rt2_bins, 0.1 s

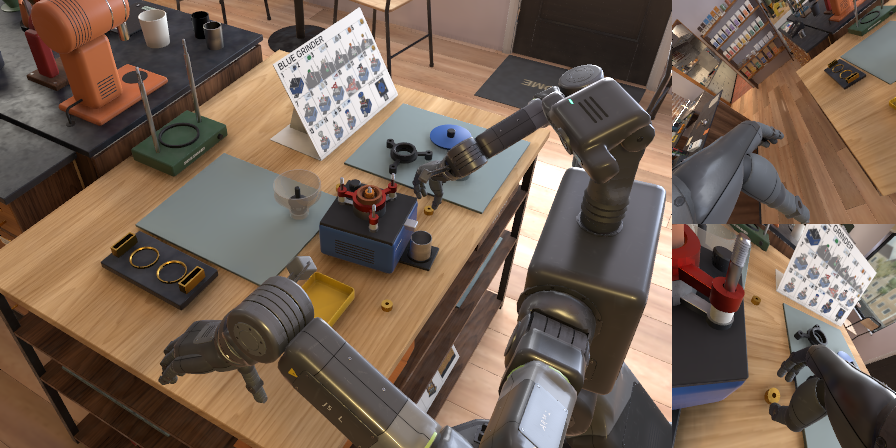R 399 -375 49, 0 0 -100, 83 -56 0, 39, tips 14 20 124, 24 73 125, 6 75 125, -10 41 59, -21 40 53. L 397 486 409, 0 0 -100, -100 0 0, 96, tips 15 12 123, 21 -106 124, 4 -106 125, -13 -107 122, -28 -104 102. Base. Camera 27 858 1142, 34 -65 -68, -90 -44 -2

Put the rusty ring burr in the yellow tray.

0 133 136 145 128 128 136 75 128 125 128 128 131 128 128 131 128 128 128 128 128 128 128 128 128 128 128 128 128 0 128 128 128 128 128 128 128 128 128 128 128 128 128 128 128 128 128 128
